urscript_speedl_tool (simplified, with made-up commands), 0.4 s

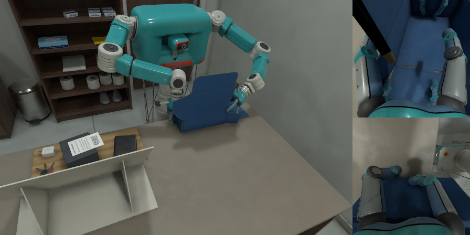R 33 683 776, -1 100 -6, 43 6 90, 47, tips 0 -31 122, 3 0 118, 0 29 126, -29 0 126. L 271 655 838, -74 51 -44, -67 -63 40, 126, tips 0 73 123, 73 0 123, 0 -73 123, -72 0 123. Base. Camera 1531, 4 65 76, 100 -6 0

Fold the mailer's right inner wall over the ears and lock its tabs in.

right: speedl(in_tool([-0.018, -0.020, 0.001, 0.59, -0.27, -0.04]), a=5)
right: rq_move(100)
right: set_thumb([0.000, -0.001, -0.001])
right: set_index([0.019, 0.000, 0.022])
right: set_middle([0.000, 0.018, -0.006])
right: set_ring([-0.015, 0.000, -0.007])
left: speedl(in_tool([0.000, 0.000, 0.000, 0.00, 0.00, 0.00]), a=5)
left: rq_move(1)
left: set_thumb([0.000, 0.000, 0.000])
left: set_index([0.000, 0.000, 0.000])
left: set_middle([0.000, 0.002, 0.002])
left: set_ring([0.000, 0.000, 0.000])
set_base([0.000, 0.000, 0.000])
